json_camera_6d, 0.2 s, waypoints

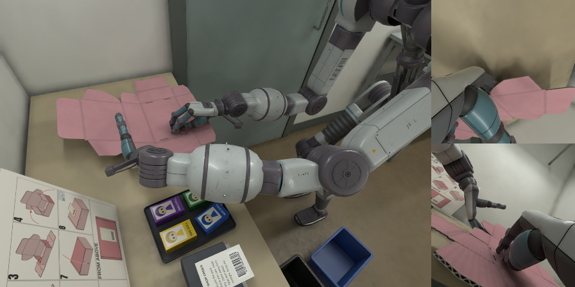R -145 -53 917, -77 60 22, -51 -37 -77, 0, tips 20 63 149, 31 70 156, 5 65 153. L -293 -31 775, -51 -74 44, 14 -58 -80, 119, tips 22 14 152, 30 -130 153, 6 -130 154. Base. Camera 1474, 7 -66 -75
{"right": {"position": [-0.145, -0.053, 0.917], "rotation": [0.383, 0.710, -0.591, -0.515, -0.367, -0.775], "gripper": 0.000, "thumb": [0.020, 0.063, 0.149], "index": [0.031, 0.070, 0.156], "middle": [0.005, 0.065, 0.153]}, "left": {"position": [-0.293, -0.031, 0.775], "rotation": [-0.848, 0.349, -0.399, 0.140, -0.578, -0.804], "gripper": 0.119, "thumb": [0.022, 0.014, 0.152], "index": [0.030, -0.130, 0.153], "middle": [0.006, -0.130, 0.154]}, "base": [0.000, 0.000, 0.000]}

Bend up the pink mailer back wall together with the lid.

{"right": {"position": [-0.133, -0.042, 0.919], "rotation": [0.395, 0.706, -0.588, -0.512, -0.362, -0.779], "gripper": 0.000, "thumb": [0.022, 0.065, 0.147], "index": [0.030, 0.056, 0.151], "middle": [0.006, 0.062, 0.152]}, "left": {"position": [-0.279, -0.025, 0.772], "rotation": [-0.844, 0.357, -0.400, 0.142, -0.570, -0.809], "gripper": 0.119, "thumb": [0.022, 0.014, 0.152], "index": [0.030, -0.130, 0.154], "middle": [0.005, -0.129, 0.154]}, "base": [0.000, 0.000, 0.000]}
